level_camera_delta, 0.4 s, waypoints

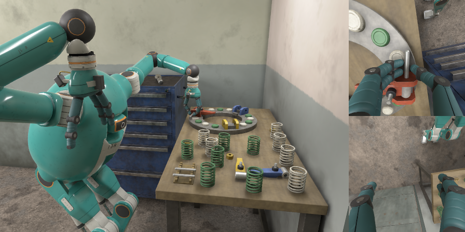R -205 218 571, 0 100 0, 29 0 96, 126, tips 0 -75 146, 12 74 147, -12 74 147. L 94 430 1369, 0 100 -1, -90 0 43, 14, tips 0 16 145, 12 -15 146, -12 -15 146. Base. Camera 1287, -1 31 95, 100 2 0

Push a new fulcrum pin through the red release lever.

L482500462501499499501t500501500i500499500m500500500
